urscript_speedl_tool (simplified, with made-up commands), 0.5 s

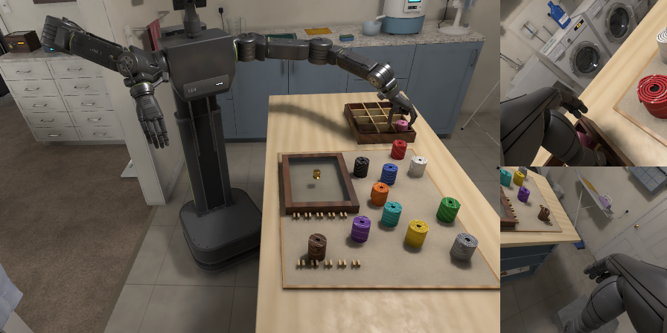R -286 452 800, 0 100 0, 43 0 -90, 81, tips 13 -10 103, 18 89 104, 3 90 105, -11 90 102, -24 88 86. L 534 627 1101, 0 100 0, -96 0 29, 58, tips 12 -4 105, 20 -74 105, 6 -75 105, -8 -34 55, -18 -33 50. Base. Camera 723, -4 59 81, 100 7 0

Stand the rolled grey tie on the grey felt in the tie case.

right: speedl(in_tool([-0.001, 0.001, 0.001, 0.00, 0.00, 0.00]), a=5)
right: rq_move(0)
right: set_thumb([0.000, 0.000, 0.000])
right: set_index([0.000, 0.000, 0.000])
right: set_middle([0.000, 0.000, 0.000])
right: set_ring([0.000, 0.000, 0.000])
right: set_little([0.000, 0.000, 0.000])
left: speedl(in_tool([0.002, 0.000, 0.000, 0.00, 0.00, 0.00]), a=5)
left: rq_move(72)
left: set_thumb([0.000, 0.000, 0.000])
left: set_index([0.000, 0.000, 0.000])
left: set_middle([0.000, 0.000, 0.000])
left: set_ring([0.000, 0.000, 0.000])
left: set_little([0.000, 0.000, 0.000])
set_base([0.199, -0.110, 0.000])
